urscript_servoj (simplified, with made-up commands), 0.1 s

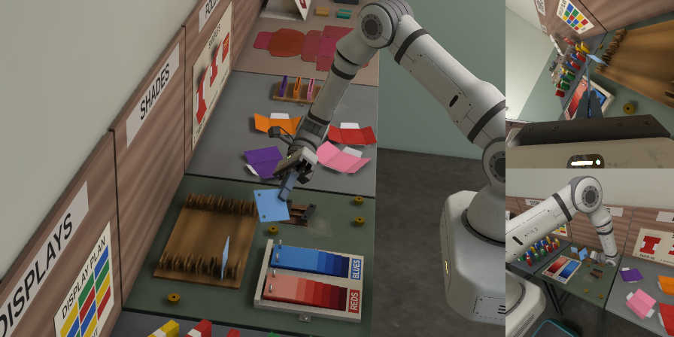R joints 37 59 99 60 79 69, 533 -118 116, 21 91 -36, 58 -41 -70, 2. Torso joints 603. Base. Camera 413 1366 1067, 11 -85 -51, -99 -16 5
servoj([0.6450, 1.0311, 1.7334, 1.0524, 1.3774, 1.2043])
rq_move(251)
set_torso([0.603])
set_base([0.000, 0.000, 0.0000])

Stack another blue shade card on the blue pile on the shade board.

servoj([0.6517, 1.0312, 1.8425, 1.1389, 1.3641, 1.2375])
rq_move(255)
